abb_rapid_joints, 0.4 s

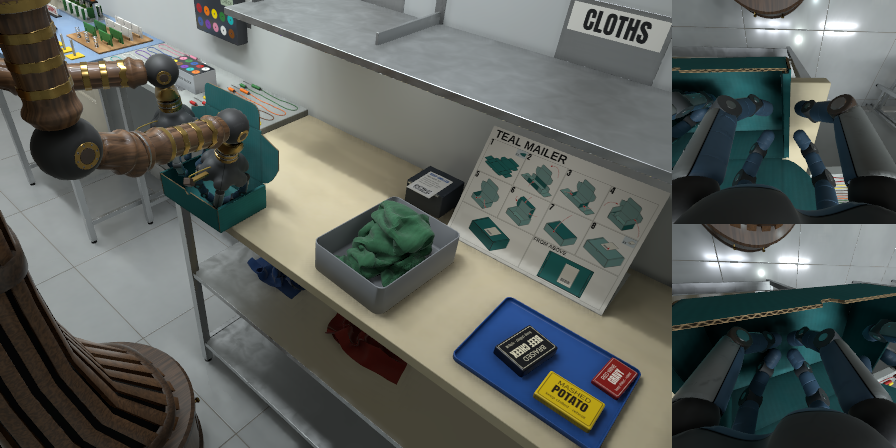R joints -27 -6 15 84 23 -72 -40, 481 -69 886, 4 37 -93, 69 66 30, 19, tips 0 -19 178, 20 0 179, 0 20 179, -20 0 179. L joints -7 -6 -17 94 -6 -83 -19, 477 72 935, 11 4 -99, -72 69 -6, 50, tips 0 34 179, 35 0 178, 0 -35 179, -35 0 179. Torso joints 745. Base. Camera -185 -1101 1733, 59 53 -61, 69 -72 4
T_ROB_R: MoveAbsJ [-26.6,-5.6,14.9,83.6,23.4,-72.5,-40.2], vmax, fine, tool0;
T_ROB_R: g_MoveTo 19.0;
T_ROB_R: Set_thumb [0.0,-18.7,178.1];
T_ROB_R: Set_index [19.6,0.1,179.3];
T_ROB_R: Set_middle [0.1,19.9,178.9];
T_ROB_R: Set_ring [-19.7,-0.2,179.1];
T_ROB_L: MoveAbsJ [-7.2,-6.2,-16.8,93.7,-6.4,-82.6,-18.9], vmax, fine, tool0;
T_ROB_L: g_MoveTo 49.8;
T_ROB_L: Set_thumb [0.0,34.4,179.0];
T_ROB_L: Set_index [34.7,-0.4,178.5];
T_ROB_L: Set_middle [0.4,-35.0,178.8];
T_ROB_L: Set_ring [-34.6,0.4,178.7];
Set_torso [744.7];
Set_base [0.0,0.0,0.0];

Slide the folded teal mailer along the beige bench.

T_ROB_R: MoveAbsJ [-26.6,-5.5,14.9,82.6,23.5,-71.4,-40.8], vmax, fine, tool0;
T_ROB_R: g_MoveTo 31.4;
T_ROB_R: Set_thumb [0.0,-31.2,183.9];
T_ROB_R: Set_index [19.4,0.2,179.3];
T_ROB_R: Set_middle [0.2,19.5,178.7];
T_ROB_R: Set_ring [-19.6,-0.2,179.1];
T_ROB_L: MoveAbsJ [-7.6,-4.1,-17.7,96.1,-3.1,-89.0,-17.3], vmax, fine, tool0;
T_ROB_L: g_MoveTo 49.3;
T_ROB_L: Set_thumb [0.0,34.4,178.9];
T_ROB_L: Set_index [35.1,-0.4,178.6];
T_ROB_L: Set_middle [0.3,-34.5,178.3];
T_ROB_L: Set_ring [-34.0,0.1,178.4];
Set_base [-0.1,0.0,0.0];
